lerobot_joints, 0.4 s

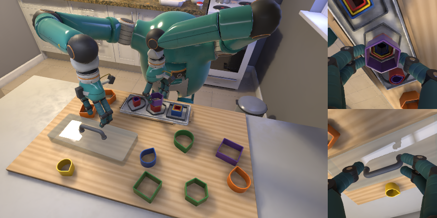R joints 125 65 -81 98 103 -92 -5, 532 -167 976, 6 -3 -100, 42 91 0, 59, tips 0 -39 145, 12 37 147, -12 38 146. L joints 148 44 -96 120 -62 69 67, 341 -12 947, 0 0 -100, 86 -50 0, 51, tips 0 34 146, 12 -34 147, -12 -34 147. Torso joints 387. Base. Camera 906 135 1424, -72 -14 -68, -23 97 4
{"right_j1.pos": 125.4, "right_j2.pos": 65.4, "right_j3.pos": -80.8, "right_j4.pos": 97.7, "right_j5.pos": 103.3, "right_j6.pos": -92.1, "right_j7.pos": -5.4, "right_grip.pos": 47, "right_thumb_x.pos": 0.0, "right_thumb_y.pos": -38.9, "right_thumb_z.pos": 145.5, "right_index_x.pos": 11.5, "right_index_y.pos": 37.3, "right_index_z.pos": 146.8, "right_middle_x.pos": -11.5, "right_middle_y.pos": 37.7, "right_middle_z.pos": 146.3, "left_j1.pos": 147.9, "left_j2.pos": 44.0, "left_j3.pos": -96.2, "left_j4.pos": 119.7, "left_j5.pos": -62.3, "left_j6.pos": 68.6, "left_j7.pos": 67.3, "left_grip.pos": 40, "left_thumb_x.pos": 0.0, "left_thumb_y.pos": 34.0, "left_thumb_z.pos": 145.8, "left_index_x.pos": 11.5, "left_index_y.pos": -33.7, "left_index_z.pos": 146.7, "left_middle_x.pos": -11.5, "left_middle_y.pos": -33.8, "left_middle_z.pos": 146.7, "t1.pos": 386.6, "forward.pos": 0.0, "left.pos": 0.0, "turn_left.pos": 0.0}

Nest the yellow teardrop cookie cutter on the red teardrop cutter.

{"right_j1.pos": 123.8, "right_j2.pos": 54.4, "right_j3.pos": -83.0, "right_j4.pos": 65.2, "right_j5.pos": 99.1, "right_j6.pos": -92.7, "right_j7.pos": -22.8, "right_grip.pos": 47, "right_thumb_x.pos": 0.0, "right_thumb_y.pos": -39.2, "right_thumb_z.pos": 145.5, "right_index_x.pos": 11.5, "right_index_y.pos": 37.6, "right_index_z.pos": 146.9, "right_middle_x.pos": -11.5, "right_middle_y.pos": 38.0, "right_middle_z.pos": 146.4, "left_j1.pos": 147.8, "left_j2.pos": 44.1, "left_j3.pos": -96.2, "left_j4.pos": 119.8, "left_j5.pos": -62.4, "left_j6.pos": 68.4, "left_j7.pos": 67.4, "left_grip.pos": 28, "left_thumb_x.pos": 0.0, "left_thumb_y.pos": 32.0, "left_thumb_z.pos": 144.8, "left_index_x.pos": 11.5, "left_index_y.pos": -32.9, "left_index_z.pos": 145.9, "left_middle_x.pos": -11.5, "left_middle_y.pos": -33.0, "left_middle_z.pos": 145.9, "t1.pos": 387.1, "forward.pos": 0.1, "left.pos": 0.0, "turn_left.pos": 0.0}
